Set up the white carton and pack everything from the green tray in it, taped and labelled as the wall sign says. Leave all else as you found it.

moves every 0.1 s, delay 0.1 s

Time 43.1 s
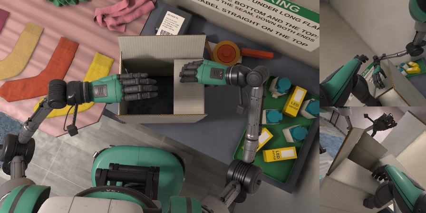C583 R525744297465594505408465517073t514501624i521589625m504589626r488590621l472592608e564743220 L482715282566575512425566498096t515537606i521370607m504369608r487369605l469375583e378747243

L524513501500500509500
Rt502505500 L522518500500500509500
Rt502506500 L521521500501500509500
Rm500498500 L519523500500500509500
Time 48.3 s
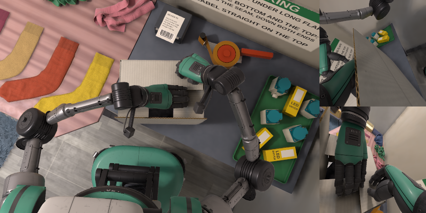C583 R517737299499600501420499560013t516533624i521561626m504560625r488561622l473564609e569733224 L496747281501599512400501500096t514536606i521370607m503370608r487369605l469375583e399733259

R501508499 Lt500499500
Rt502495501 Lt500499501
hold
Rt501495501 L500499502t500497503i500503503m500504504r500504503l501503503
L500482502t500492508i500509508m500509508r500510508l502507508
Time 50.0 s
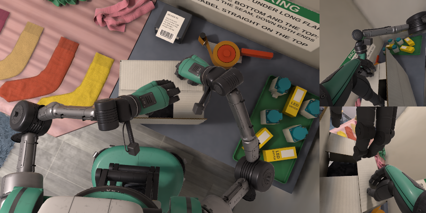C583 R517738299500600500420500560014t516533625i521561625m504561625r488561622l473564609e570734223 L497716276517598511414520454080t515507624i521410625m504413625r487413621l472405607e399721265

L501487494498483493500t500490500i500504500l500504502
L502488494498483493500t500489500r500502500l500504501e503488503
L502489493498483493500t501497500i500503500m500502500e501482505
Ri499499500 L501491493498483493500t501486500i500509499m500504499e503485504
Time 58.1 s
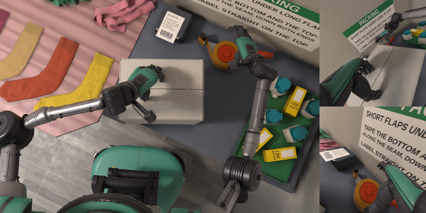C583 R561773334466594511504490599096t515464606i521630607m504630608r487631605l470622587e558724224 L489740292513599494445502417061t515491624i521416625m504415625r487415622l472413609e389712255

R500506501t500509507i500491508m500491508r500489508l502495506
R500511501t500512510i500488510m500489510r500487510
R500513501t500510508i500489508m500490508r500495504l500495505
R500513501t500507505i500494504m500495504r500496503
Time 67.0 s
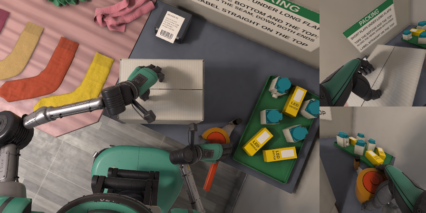C583 R548791248518593532597489477096t515493624i521615619m504609625r487605621l472603603e538745157 L489740292513599494444502417060t515490625i521416625m504415625r487415622l472413609e389712255

R500499500500500500500
hold
Lt500501500m500499501
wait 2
R501500501t498509501i499487504m501488501r501497501
Rt500501500i500499501m500499500r500499500
Rt500499500i500501500m500501500r500501500l500501499
Rt500498500i500501500m500501500r500501500l500502499
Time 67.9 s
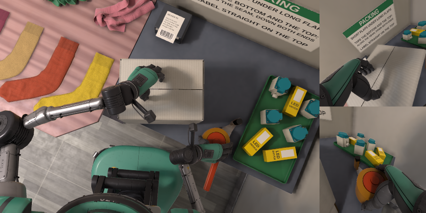C583 R548792249518593533597489477096t516493624i522617618m504611625r487606621l472603603e538744157 L489740292513599494444502417060t515491624i521416625m504415625r487415622l472413609e389712255

Rt499498500i500500499m500501499r500502500l500503498
Ri500500498m500502498r500502499l500503498
Rt500493498i500507494m500505495r500507496l501504497 Lm500499500
Rt499485492i499510491m500508492r501507495l499511492
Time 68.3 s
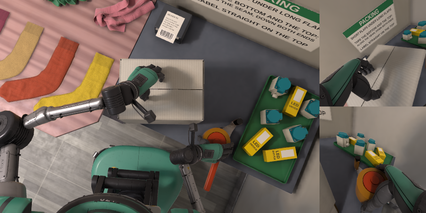C583 R548791249518593533597489477096t515489623i522618616m504613624r487609621l472604602e538744157 L489740292513599494444502417060t515491624i521416625m504415625r487415622l472413609e389712255

Rt498485492i499509492r501507495
Rt500493495i500502498m500502498l499506495 L500506499
Rt501500500i500497503m500498502r500502499l500501499
Ri500495505
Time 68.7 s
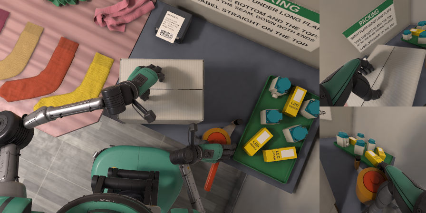C583 R548791249518593532597489477096t514475616i521627609m504620617r488617615l472614595e538744157 L489740292513599494444502417060t515491624i521416625m504415625r487415622l472413609e389712255

Rt501502501i500495505
Ri500495504
Rt500501500i500495503m500499500
Ri500496503 Lm500500501
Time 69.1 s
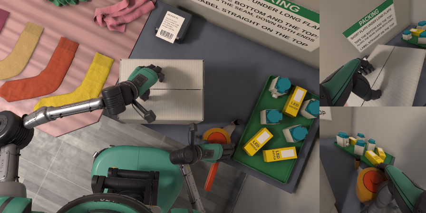C583 R548791249518593532597489477096t516477617i521621614m504618619r488617615l472614595e538744157 L489740292513599494444502417060t515491624i521416625m504415625r487415622l472413609e389712255

Ri500496503
Lt501501499
Ri500496503
R500499501i500496502
R500494501500500501500i500496502
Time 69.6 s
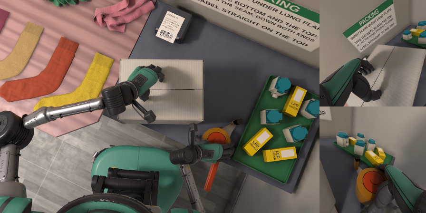C583 R548791248518593532597489477096t515478617i521618618m504617619r488617615l472614595e538744157 L489740292513599494444503417061t515491623i521416625m504416625r487415622l472413609e389712255

R500484501 Lt500500501
R500477500i500498501
R500475500i500501500
R500475501i500502499
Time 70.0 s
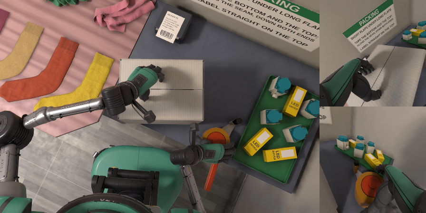C583 R548784248517593533597490477096t515477617i521614619m504617619r488617615l472614595e538744157 L489740292513599494444502417061t515491624i521416625m504416625r487415622l472413609e389712255

R500474501e494503501
R500479501e489503500 Lt500500501
R500490500e492502500
hold
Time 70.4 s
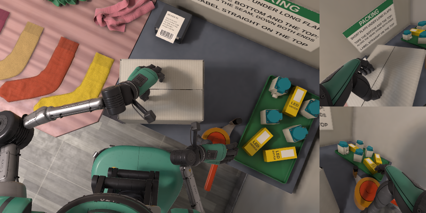C583 R548774248517593532597490477096t515477617i521616618m504617619r488617615l472614595e535745157 L489740292513599494444502417060t515491625i521416625m504416625r487415622l472413609e389712255

hold
R500500501
R500499501e492501499 L500507499
R500496501e484499497 Lt500500499e498500497
R500492501e487494498 Le498497495
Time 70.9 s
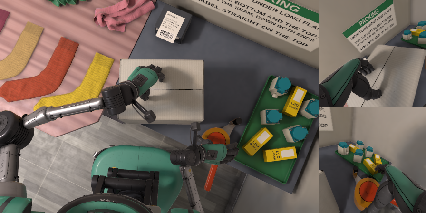C583 R548774248517593532597490477096t515477617i521616618m504617619r488617615l472614595e532745156 L489740292513599494444502417060t515491625i521416625m504416625r487415622l472413609e389712255

R500488501e495488499 L500507500e498494494
R500486500e499486500 Le498493493
R500486500e500485500 Le498492493
R500488501e500486500 L500506499e499493494
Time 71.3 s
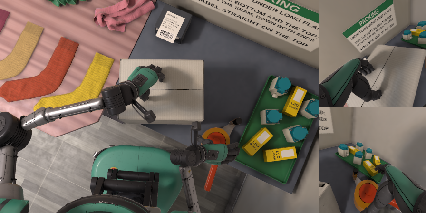C583 R548769248517593533597490477096t515477617i521616618m504617619r488617615l472614595e531740156 L489740292513599494444502417061t515492624i521416625m504416625r487415622l472413609e388708253

R500491501e500489500 Lt500499500e499495495
R500495500e500494500 L500505500m500499500
Re500498500
Lt500498501
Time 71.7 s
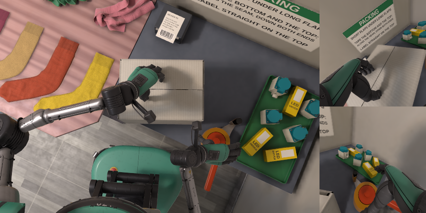C583 R548765248517593533597490477096t515477617i521616618m504617619r488617615l472614595e531737156 L489740292513599494444502417061t515492624i521416625m504416625r487415622l472413609e388706252

R501500501 Lm500498501
hold
hold
R499512483493498498500t500504502i500495503m500496503r500496503l500496503 L500506500
R498525465486496497500t500510506i500489506m500490506r500491506l500491507
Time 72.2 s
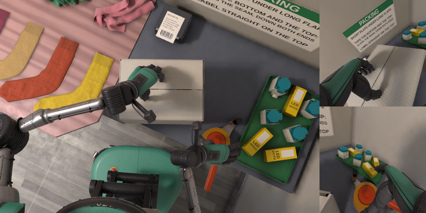C583 R548767246518594529597488478096t515478617i521616619m504616620r488616616l472613596e531736154 L489740292513599494444502417061t515491625i521416625m504416625r487415622l472413609e388706252

R497528454484495497500t500511506i500488507m500488506r500489506l500490507 L500507499t500498500
R497524452486495497500i500488504m500488503r500488504l500490506e509479468
R497521452487495497500t500509502i500488502m500488501r500488501l501491505e511476468
R498519455489495498500t500511501i500489500m500488500r500488500e509476472
